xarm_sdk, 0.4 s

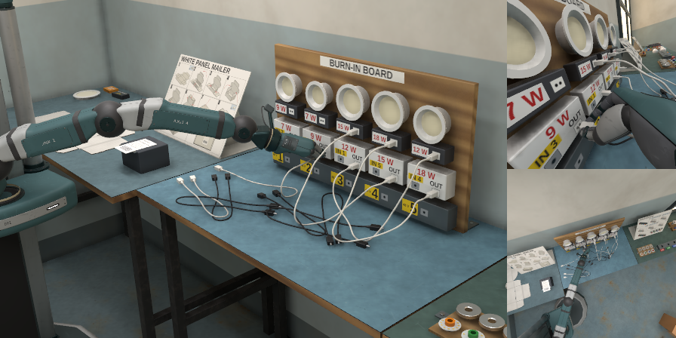R 610 701 111, -2 82 -57, 100 4 2, 1, tips 16 36 125, 15 61 126, 7 45 62. Base. Camera 1772 -667 802, -67 64 -38, 71 71 -5
arm.set_servo_cartesian([610.1, 701.1, 111.2, 178.1, -55.5, 93.9])
arm.set_gripper_position(12)
arm.move_thumb(15.7, 36.4, 124.6)
arm.move_index(15.4, 60.6, 126.3)
arm.move_middle(6.7, 44.9, 62.4)
base.move(0.0, 0.0, 0.0)

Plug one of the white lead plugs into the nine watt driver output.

arm.set_servo_cartesian([602.9, 707.8, 109.9, 178.1, -55.5, 94.5])
arm.set_gripper_position(0)
arm.move_thumb(20.2, 67.6, 109.8)
arm.move_index(21.7, 28.3, 110.3)
arm.move_middle(6.6, 45.0, 62.9)
